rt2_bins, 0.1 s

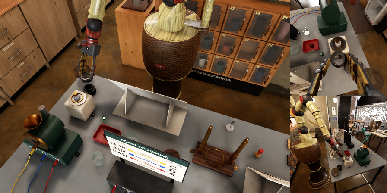R 485 -338 233, 49 -10 -86, -21 -98 -1, 58. Camera 1122 297 1062, -57 -25 -78, -38 92 -2

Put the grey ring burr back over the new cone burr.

0 145 124 128 128 126 132 159
